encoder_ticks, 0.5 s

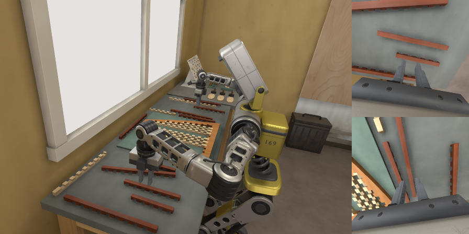R joints 114 84 -103 105 -85 100 22, 371 -430 102, 0 0 -100, -1 -100 0, 25. L joints 120 84 -110 105 -84 99 -69, 370 430 102, 0 0 -100, -100 1 0, 25. Torso joints 328. Base. Camera 104 1024 670, 25 -87 -42, -95 -31 8
3348,2999,877,3242,1086,3188,2299,25,3418,2999,801,3244,1092,3179,1261,25,328,0,0,2048

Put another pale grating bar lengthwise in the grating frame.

3348,2999,876,3242,1086,3188,2299,25,3417,2999,801,3244,1092,3178,1260,25,328,31,0,2048
